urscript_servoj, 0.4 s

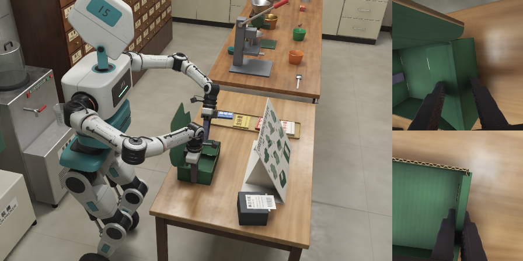R joints 84 27 -96 86 84 -80 -120, 502 -117 825, 1 0 -100, 0 -100 0, 9. L joints 74 44 -81 91 100 -66 -138, 497 104 866, 0 -51 -86, 0 86 -51, 43. Torso joints 343. Base. Camera 795 -1432 2033, -18 80 -58, 97 23 2
servoj([1.4577, 0.4659, -1.6762, 1.4971, 1.4710, -1.4002, -2.0970]) # right
rq_move(237) # right
servoj([1.2882, 0.7617, -1.4189, 1.5946, 1.7529, -1.1527, -2.4048]) # left
rq_move(169) # left
set_torso([0.343])
set_base([0.000, 0.000, 0.0000])

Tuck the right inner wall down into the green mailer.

servoj([1.4452, 0.4615, -1.6810, 1.4822, 1.4723, -1.3917, -2.1067]) # right
rq_move(254) # right
servoj([1.3038, 0.7388, -1.4383, 1.5857, 1.7236, -1.1733, -2.3756]) # left
rq_move(170) # left
set_base([0.000, 0.000, 0.0001])
